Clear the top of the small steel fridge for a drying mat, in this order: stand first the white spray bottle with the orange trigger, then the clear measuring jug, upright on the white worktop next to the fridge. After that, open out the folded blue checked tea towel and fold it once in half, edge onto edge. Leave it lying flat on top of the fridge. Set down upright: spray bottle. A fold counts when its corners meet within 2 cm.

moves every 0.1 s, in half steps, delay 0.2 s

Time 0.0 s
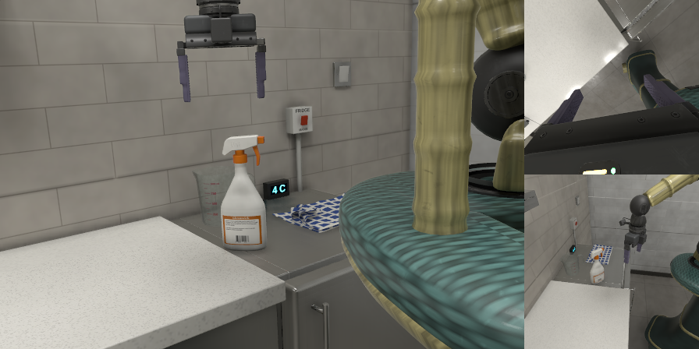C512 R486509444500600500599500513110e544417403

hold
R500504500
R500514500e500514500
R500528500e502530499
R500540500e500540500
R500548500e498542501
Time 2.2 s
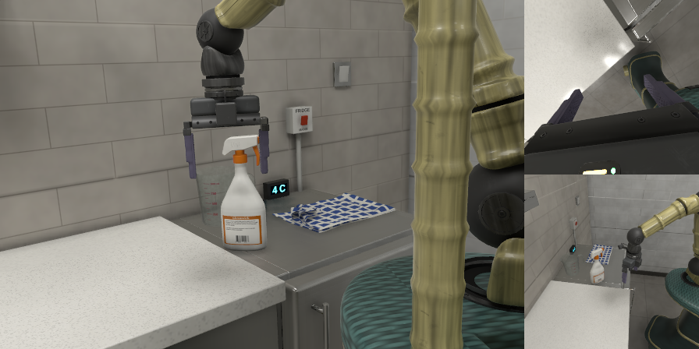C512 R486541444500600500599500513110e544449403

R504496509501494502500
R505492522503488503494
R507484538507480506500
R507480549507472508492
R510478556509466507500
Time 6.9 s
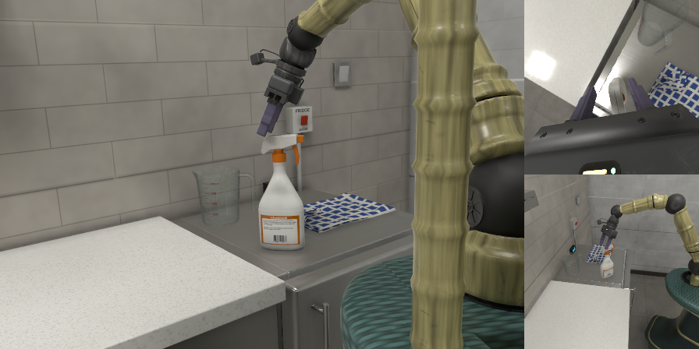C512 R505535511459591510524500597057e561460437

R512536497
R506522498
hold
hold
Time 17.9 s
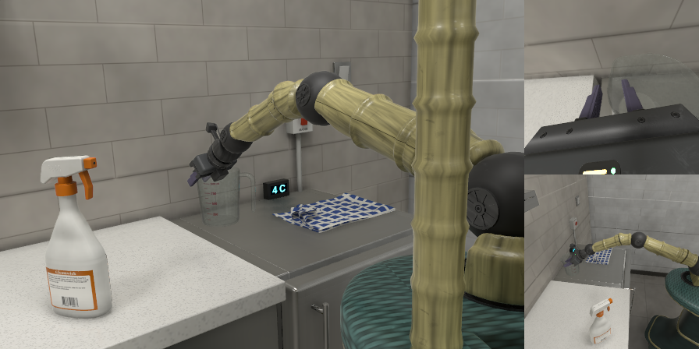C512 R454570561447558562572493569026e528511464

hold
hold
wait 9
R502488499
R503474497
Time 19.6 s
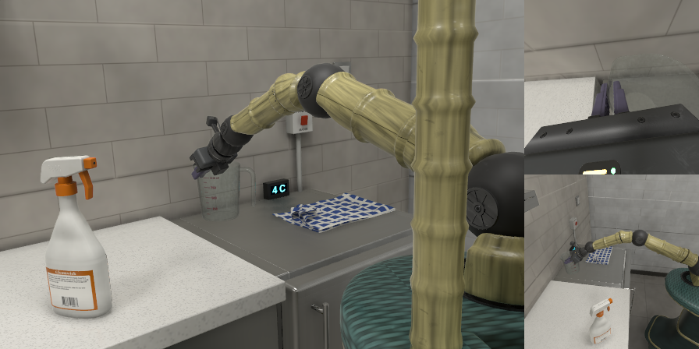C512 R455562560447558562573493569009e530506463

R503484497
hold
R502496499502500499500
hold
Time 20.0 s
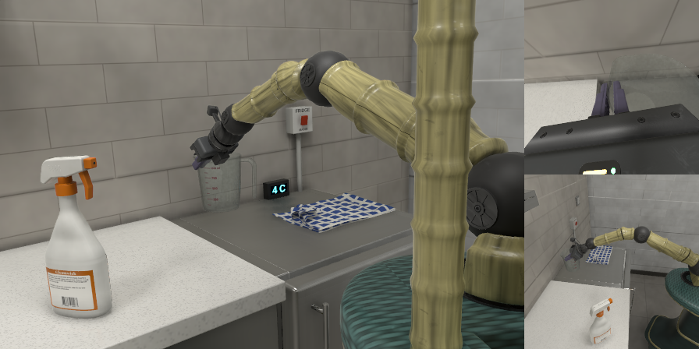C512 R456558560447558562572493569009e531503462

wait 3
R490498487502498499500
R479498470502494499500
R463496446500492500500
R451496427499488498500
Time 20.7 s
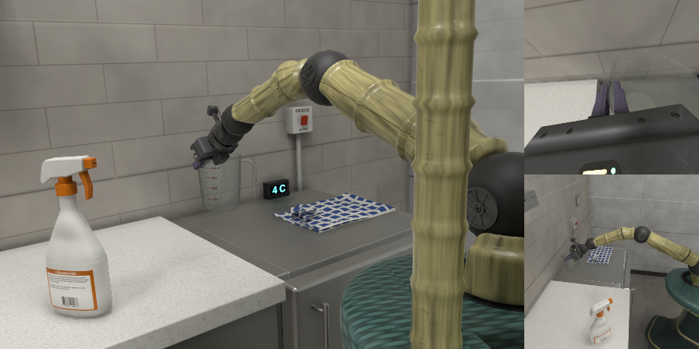C512 R454558558446557562572493569009e530501461

R444496415501486497500
R441498414502486499500
R441498414500486500500
R441498414499486498500
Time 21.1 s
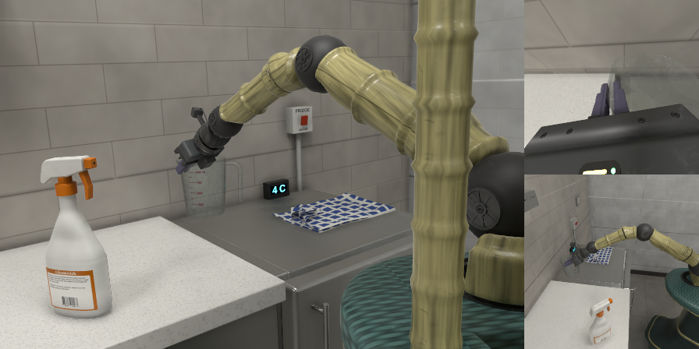C512 R443558542441557557565493576009e526494454

R442496416502486499500
R441496414502486499500
R441498414500486500500
R443498413500486500500
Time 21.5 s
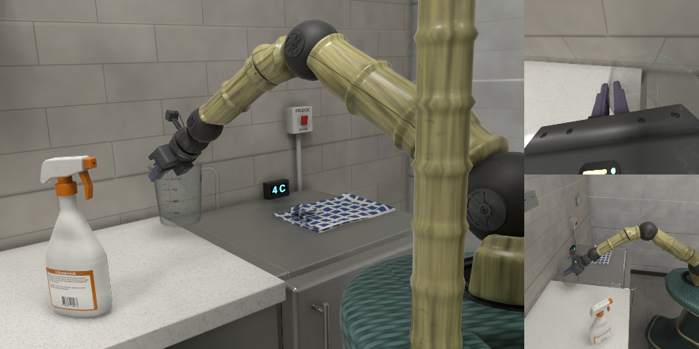C512 R430558523435557550557493582009e521489447

R443498413500486500500
R441496412502486499500
R441496412502484499500
R441498414502486499500
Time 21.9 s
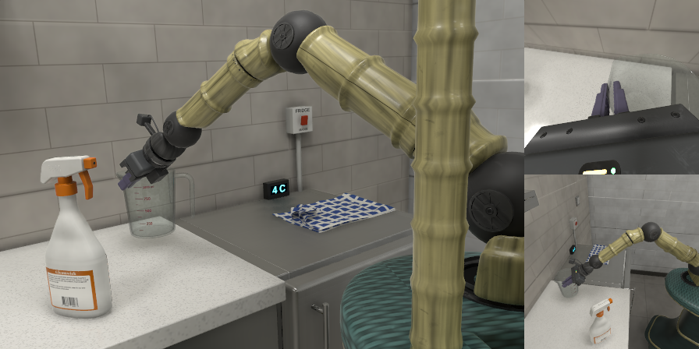C512 R417558504430557543548493588009e515487440

R444498415500486500500
R445500417500486500500
R458514435
R473530459502496499500
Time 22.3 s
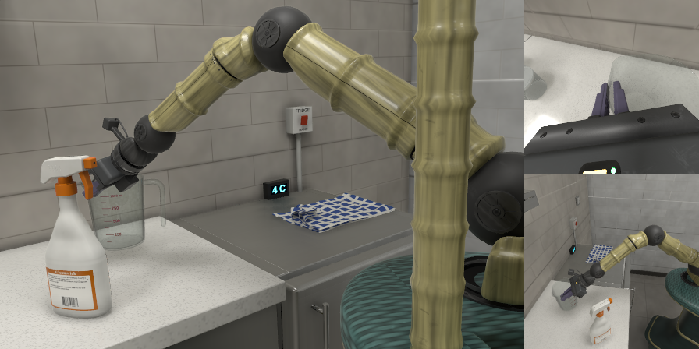C512 R404558485426557535538493592009e508487433

R487532479
R498522494
R501508497
hold
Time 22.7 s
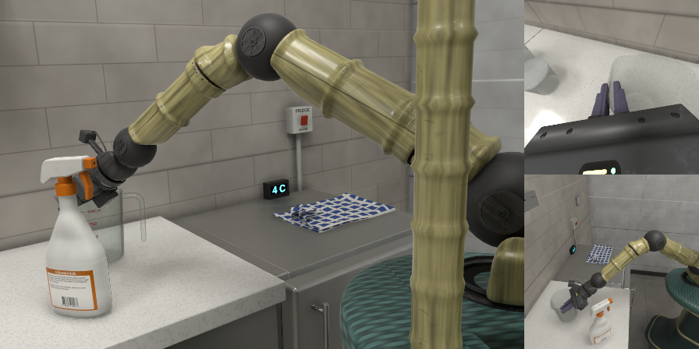C512 R398564477425557533535493593009e504490430

hold
hold
R500502500498500501526
hold
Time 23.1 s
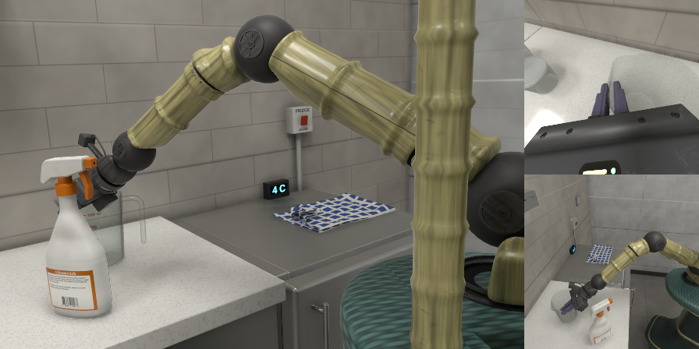C512 R398564477425557533535492593009e504490430

hold
R500500500
hold
hold
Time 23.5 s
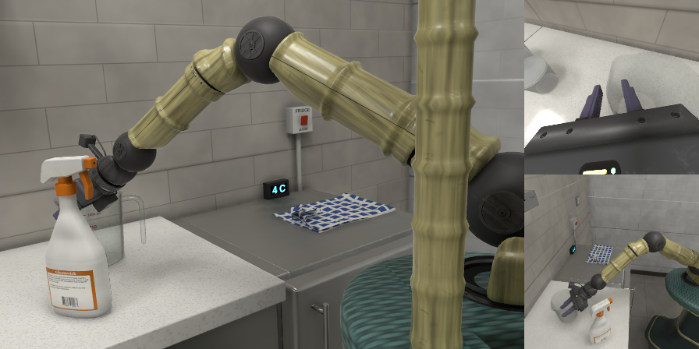C512 R398565477425557532535493593035e504491430

R507484497
R517464493
R529440491
R537428491499502498500
R557438507497512497500
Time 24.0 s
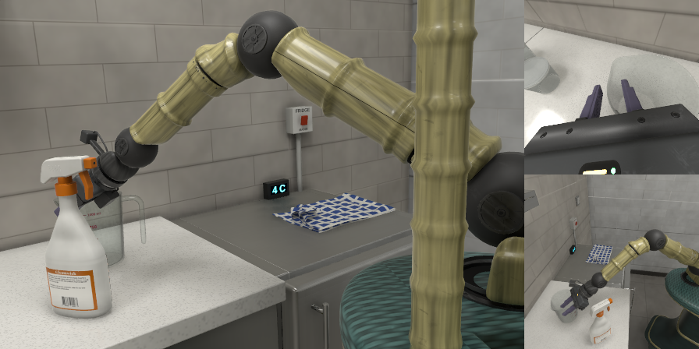C512 R401560476425557532535493593035e507484429

R578458527492522497497
R593482542489530494500
R599496553487538490500
R599504553487540490500
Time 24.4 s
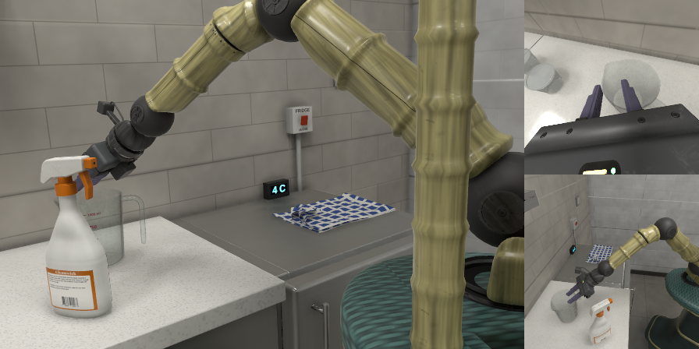C512 R412549478428559537543495590032e514475424

R600508554488538492496
R602516560488538492500
R597520558488538492500
R596528556486540493500
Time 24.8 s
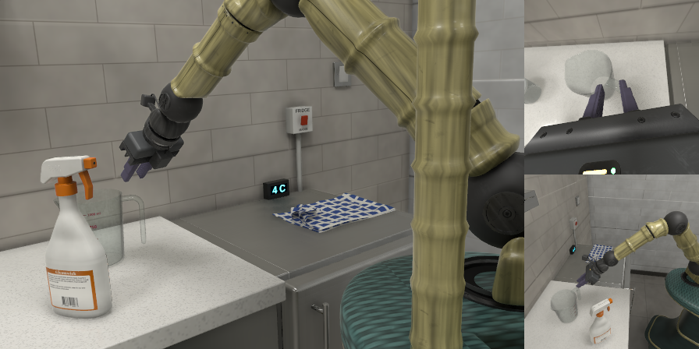C512 R437550492447568550569500572028e517468416

R593534555486538493500
R593540559487538494500
R588544557487538494497e481526516
R590548556485538495500e479532523
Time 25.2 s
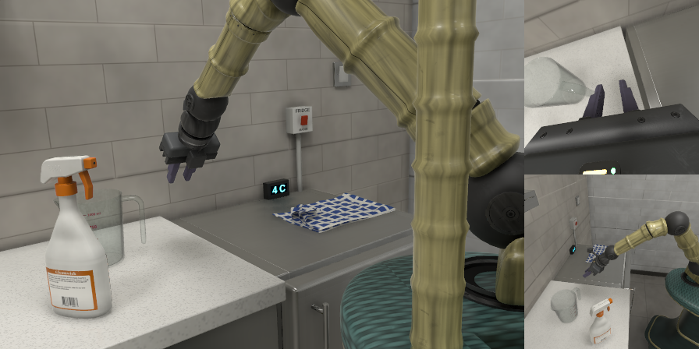C512 R458556504466576555587503550028e515470417

R587546555486536497500
R587546555488536496500
R586546553487536494500
R586548553487536494500
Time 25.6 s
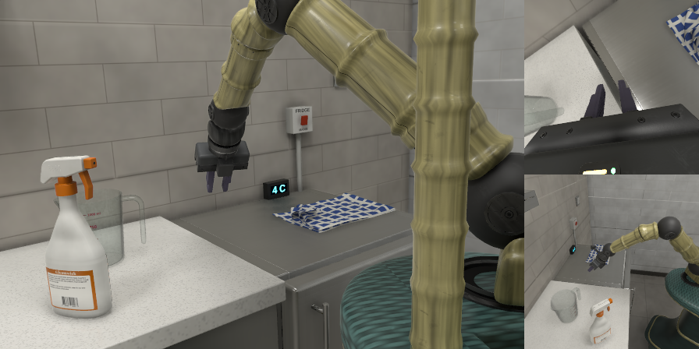C512 R475565515482582554596504526025e512475422

R587548555488536496500
R579546556488532498500
R573546557490526497500
R564544556493520499500
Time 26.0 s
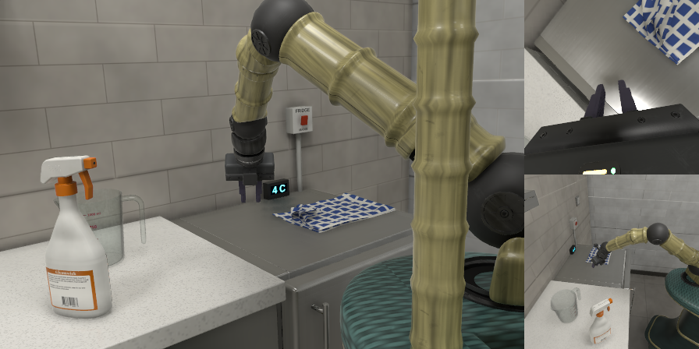C512 R497577528501588548600502495025e511487435

R554540554493516499500
R545538553494514500500
R541538553496512502500
R533532545498508501500
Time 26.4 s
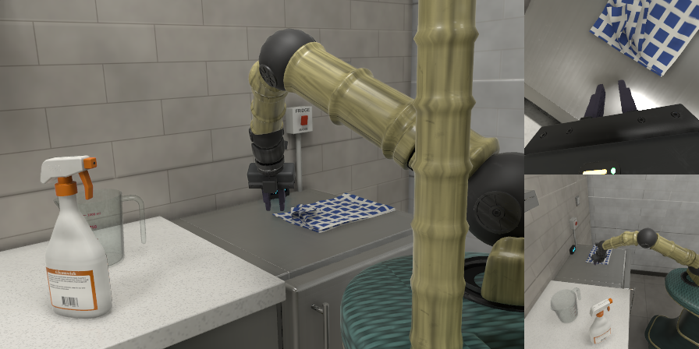C512 R510586540508591541598500480025e514499448

R524522531500504500500
R511510517500502500500
hold
hold
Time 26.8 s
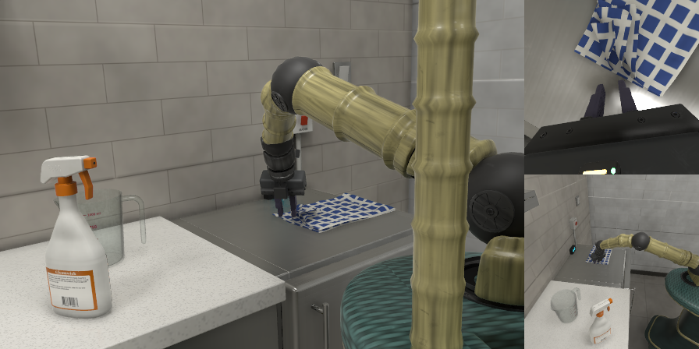C512 R516593549510591539597500475025e518506455

hold
hold
R502510510501502497500
R504518520500504496500
R507522527500506494500
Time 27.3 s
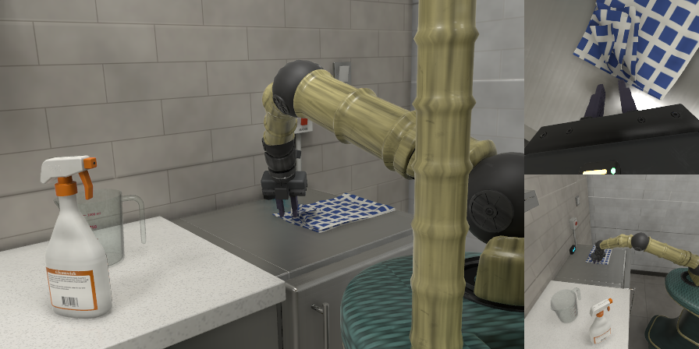C512 R516593550511591540597499474025e517508456

R506516532500506496500
R505510535501504497500
R504506535502504499500
R503504533500504500500
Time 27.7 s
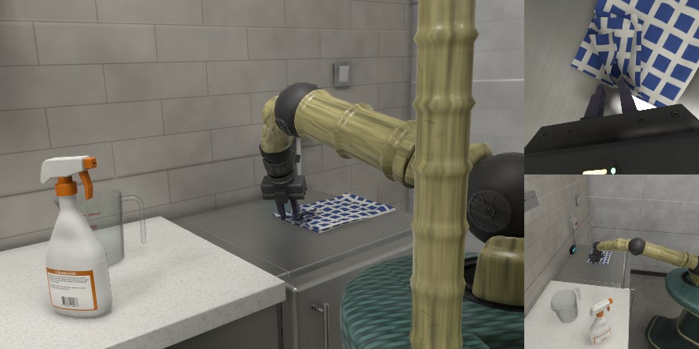C512 R518597557516591539595496470025e519518461

R502506527500502500500
R502510516
R501512508
R499508503500500500497
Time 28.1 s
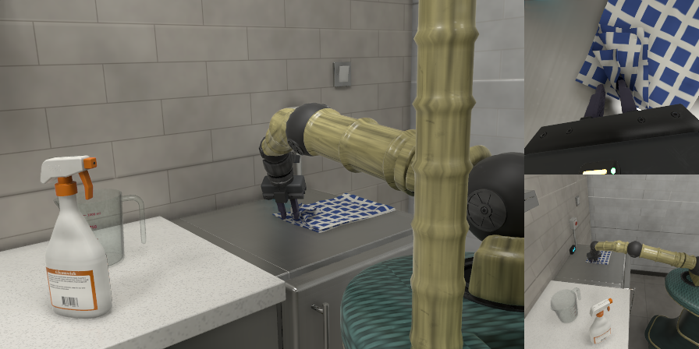C512 R518599563517591539595496468025e524527465

hold
hold
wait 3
R509508501
R519508505500500500500
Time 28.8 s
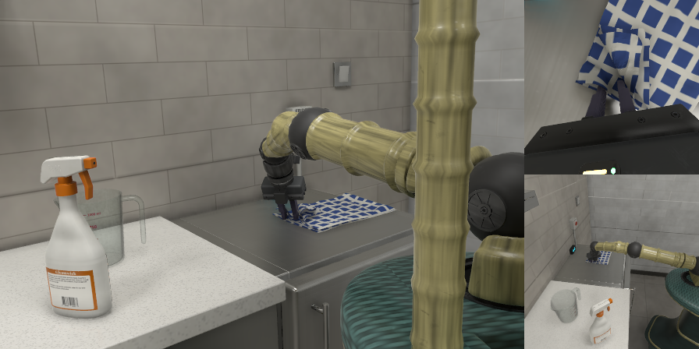C512 R518599563517591539595496468022e524528466

R537508511
R553508513501502497500
R567508516
R574508517502500499500
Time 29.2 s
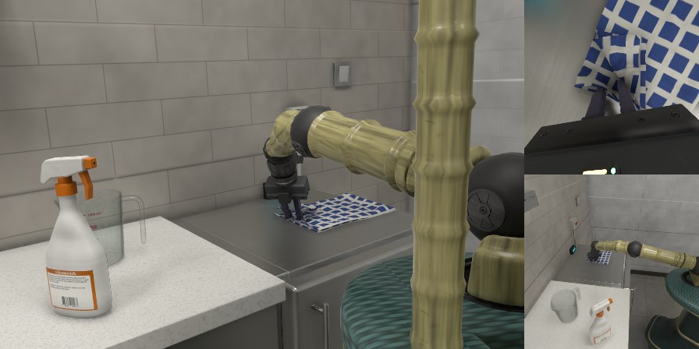C512 R523599565517590539595497468022e527526467

R577508520502500499500
R577508520501500497500
R577508520503500497500
R577508520e536504515
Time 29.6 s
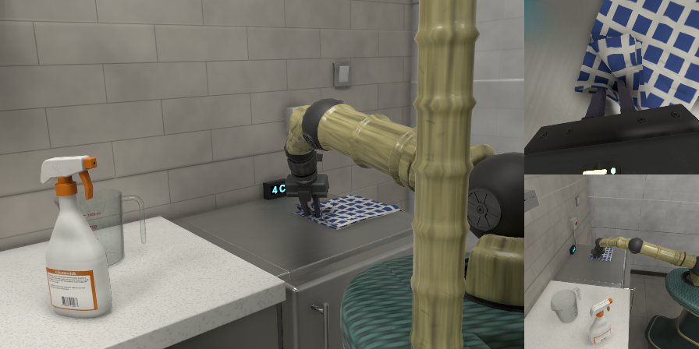C512 R538599569517589541595497468022e534524470

R577508519502500499500e536506515
R577508520
R578508518501500497500
R577508519501500497500
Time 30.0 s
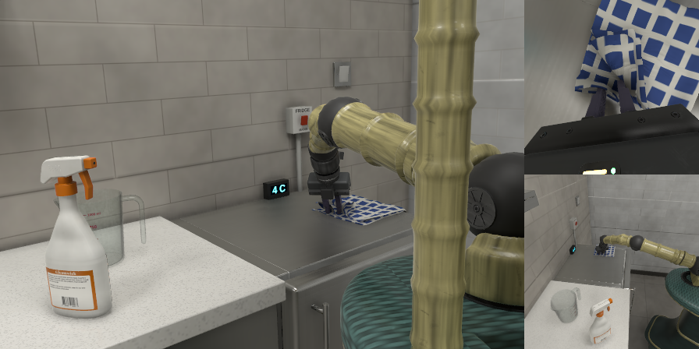C512 R554599573518588544595497468022e543524473

R575508519501500497500
R575508519504500498500
R570508517
R560508515502500499500
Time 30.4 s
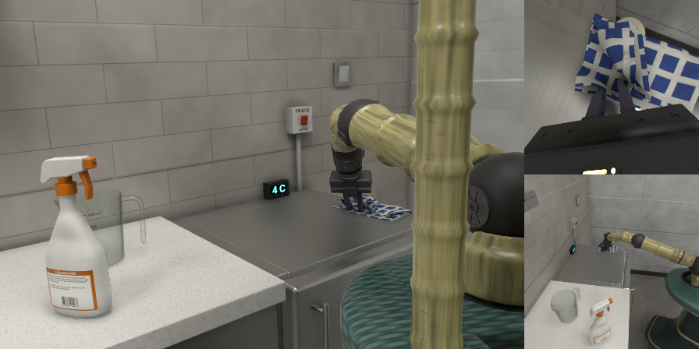C512 R570599578519587545595496468022e553526477

R543508511501500497500
R528508504
R513508501
hold
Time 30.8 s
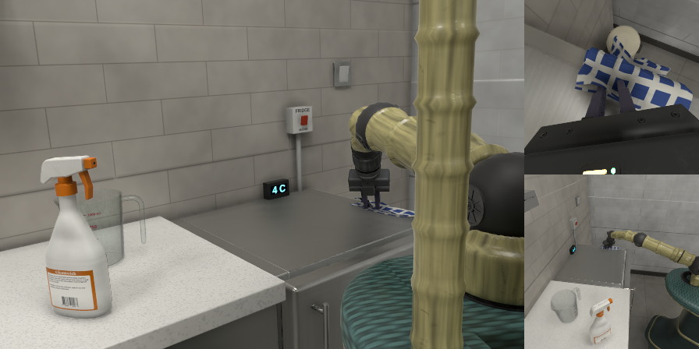C512 R581599581519586547595496468022e559528478

hold
hold
hold
hold
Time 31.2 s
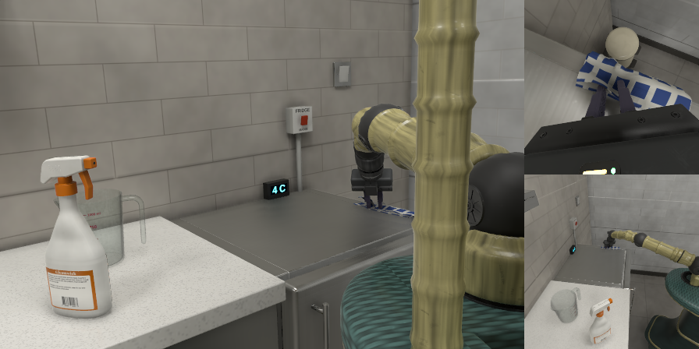C512 R582599581519586547595496468022e560528478

hold
hold
hold
hold
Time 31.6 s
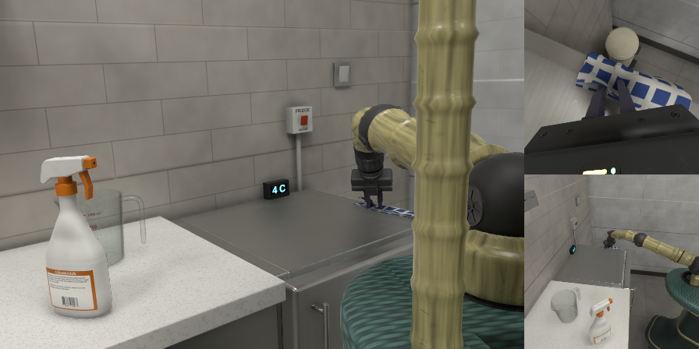C512 R582599581519586547595496468022e560528478

hold
hold
hold
hold
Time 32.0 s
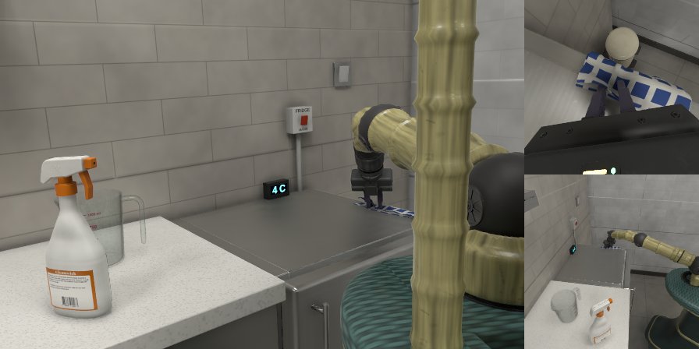C512 R582599581519586547595496468022e560528478

hold
hold
hold
hold
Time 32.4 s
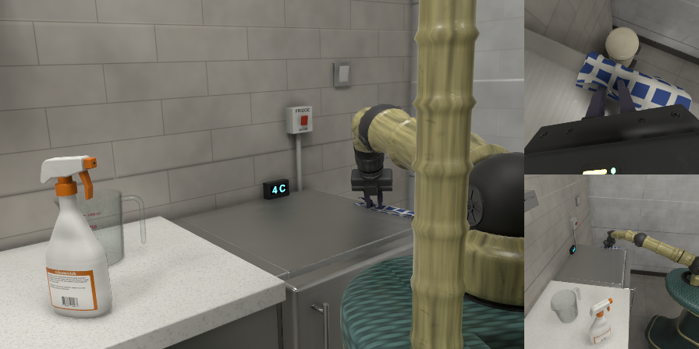C512 R582599581519586547595496468022e560528478

hold
hold
R493508494
R482508488
R461508479496500502500
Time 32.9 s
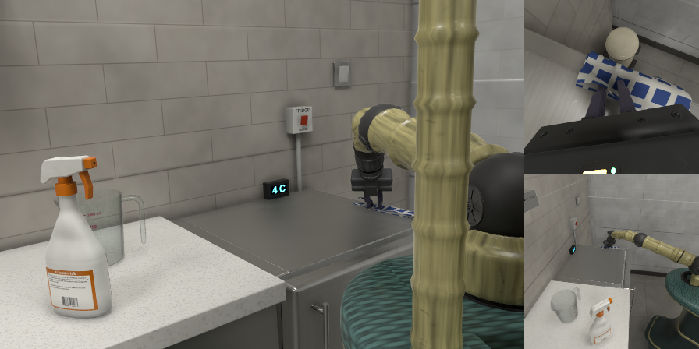C512 R581599581519586547595496468022e559528478

R443508471493500503500
R427508463490500502500
R415508457490500502500
R410508453491500504500
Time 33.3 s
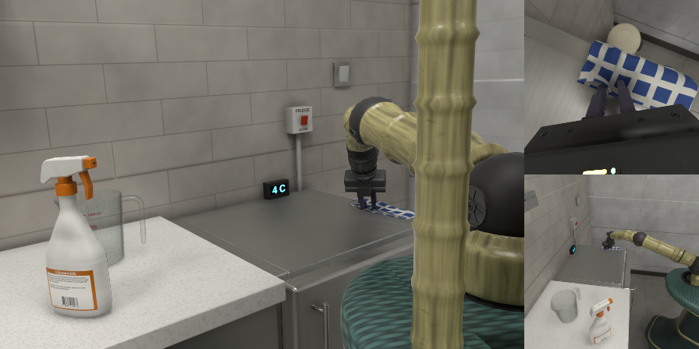C512 R573599577519587545595496468022e551522476

R410510453491500504500
R412510454490500502500
R411510452490500502500e438494475
R407510451490502502500
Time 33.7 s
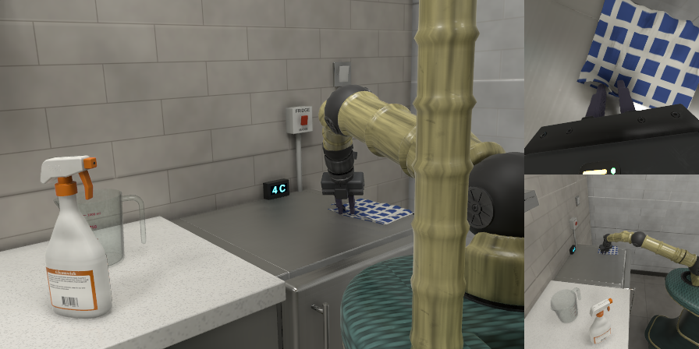C512 R554599567517590540595496468022e538517470

R407510451490500502500
R410510453489500505500
R410510453489500505500
R410510453491500504500
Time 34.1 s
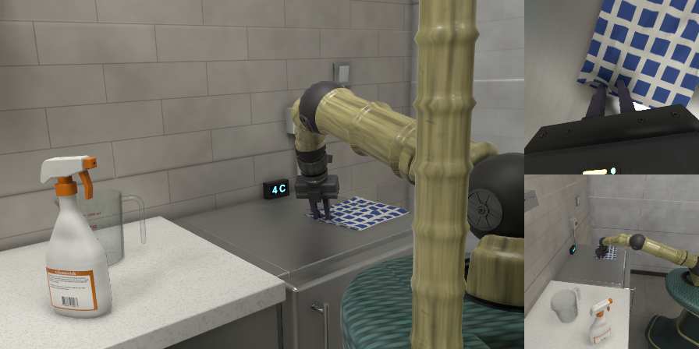C512 R535599558516592535595496468022e526515464

R410510453490500502500
R411510452490500502500
R410510453491500504500
R409510451491500504500
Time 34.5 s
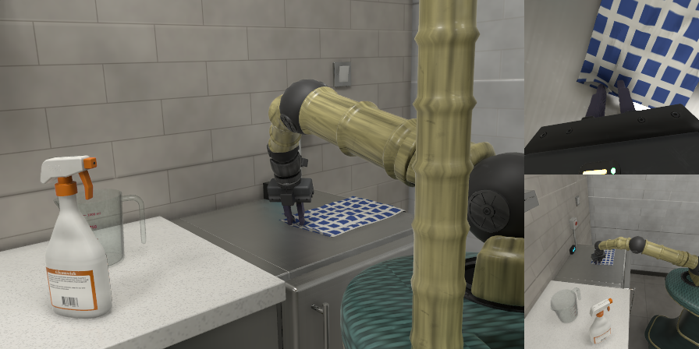C512 R517599549514595529595496468022e517515458

R409510451490500502500
R411510452490500502500
R411510452491500504500
R411510452491500504500
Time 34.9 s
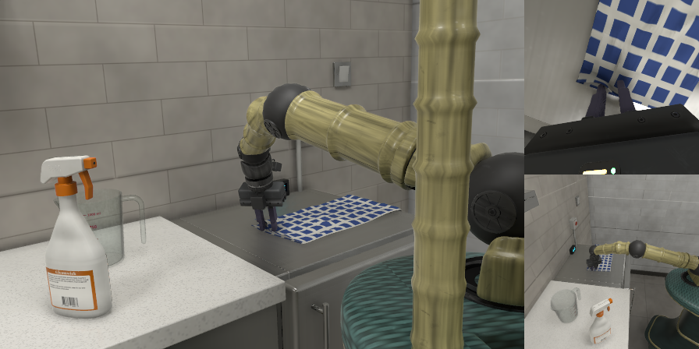C512 R498599539512596524595496468022e510517453

R412510454490500502500
R423510458490500502500
R434510464493500503500
R449508471
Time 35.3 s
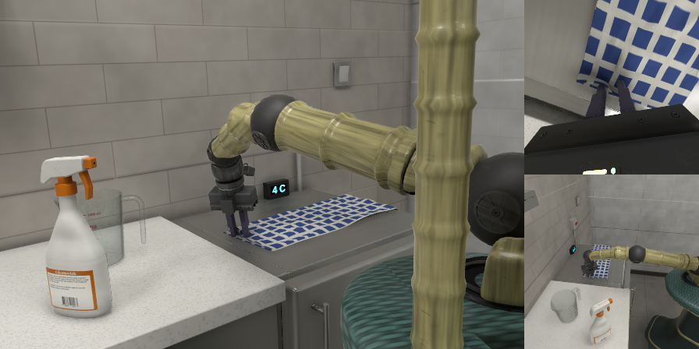C512 R480600530511598518595496468022e506523451

R461508477
R469508482
R477508486
R487508490
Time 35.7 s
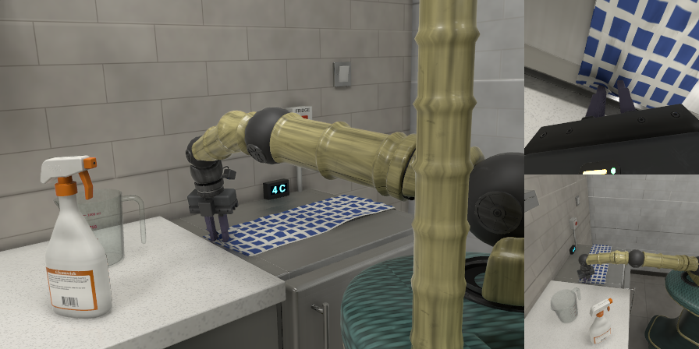C512 R470600525510598516595496468022e504527450

hold
R497508497498500501500
hold
hold
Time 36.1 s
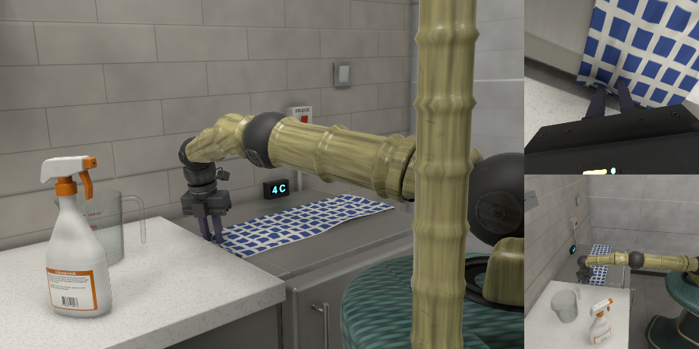C512 R468600524510598516595496468022e504528450

hold
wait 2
R499500503503500503500
R499494507509500505503
R498492516512500502500
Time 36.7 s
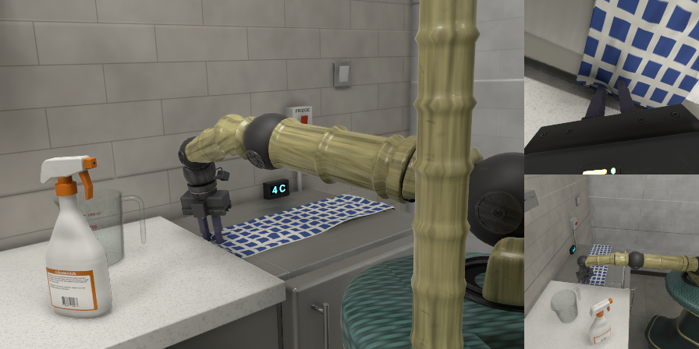C512 R468600524509598516595497468022e504527449

R497492525513500499500
R498498527512500497500
R498498522510500498500
R498498512506498500500
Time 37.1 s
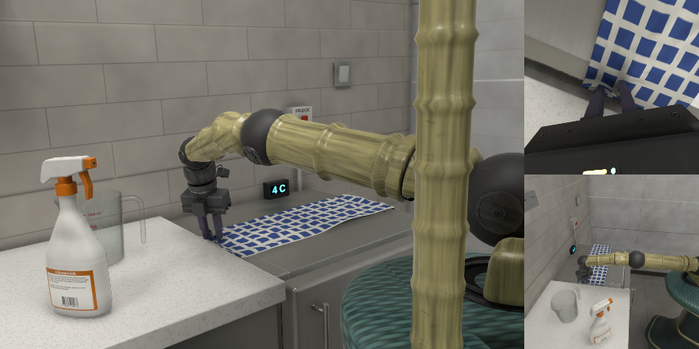C512 R467599529509596525595499468025e503527449

hold
hold
hold
hold
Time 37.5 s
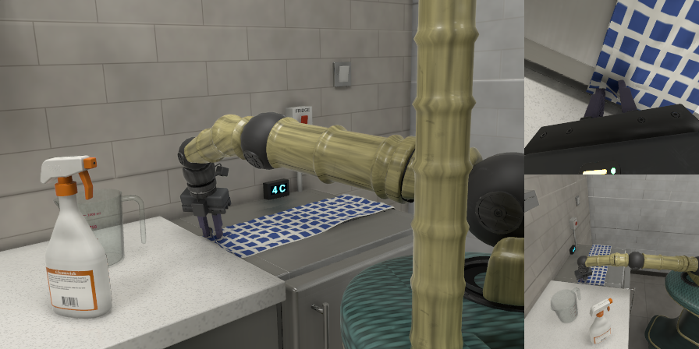C512 R467598530509596528595500468025e503528449

R500498500500496500495
R501498502500490500483
R502500504500480500500e495490493
R502500504500474500495
R501498502500478500500
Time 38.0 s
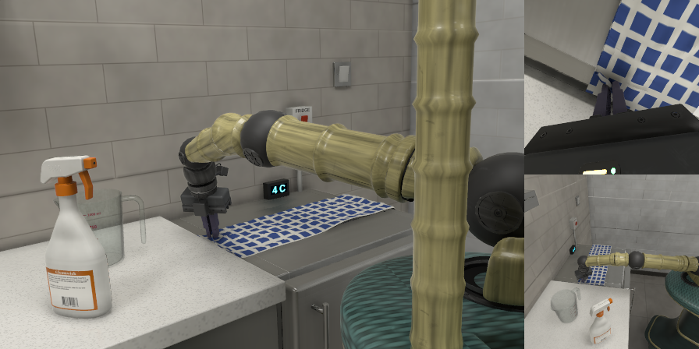C512 R467598531507596528597500476006e502526448

R501498502500486500500
R501500502500492500500
hold
hold
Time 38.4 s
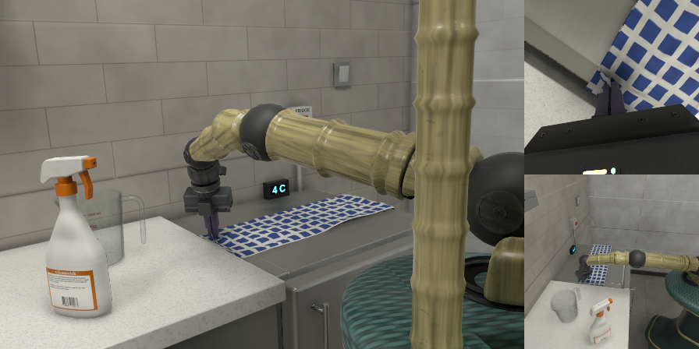C512 R467598531503596529599500488002e503524447

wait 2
R506486498
R513470495
R518454491
R521450489
